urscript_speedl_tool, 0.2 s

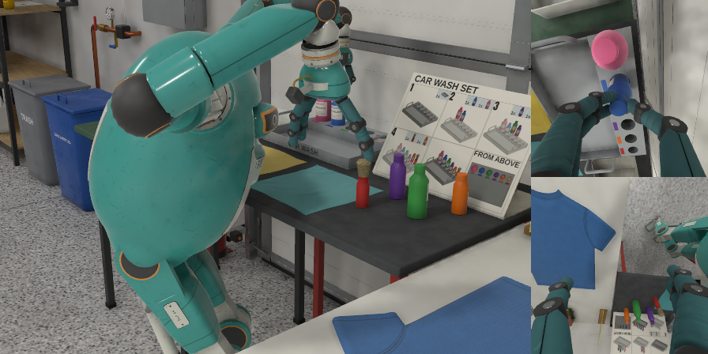R 108 353 1136, 14 98 16, -75 0 66, 126, tips 0 -75 146, 12 74 147, -12 74 147. L 233 527 2251, 0 100 -5, 91 2 42, 14, tips 0 17 145, 12 -12 146, -12 -17 146. Base. Camera 1468, 0 34 94, 100 1 0

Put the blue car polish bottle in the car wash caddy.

speedl(in_tool([0.000, 0.000, 0.000, 0.00, 0.00, 0.00]), a=5) # right
rq_move(0) # right
set_thumb([0.000, 0.000, 0.000]) # right
set_index([0.000, 0.000, 0.000]) # right
set_middle([0.000, 0.000, 0.000]) # right
speedl(in_tool([0.002, 0.001, 0.015, 0.00, 0.00, 0.00]), a=5) # left
rq_move(254) # left
set_thumb([0.000, 0.000, 0.000]) # left
set_index([0.000, 0.000, 0.000]) # left
set_middle([0.000, 0.000, 0.000]) # left
set_base([0.000, 0.000, 0.00])
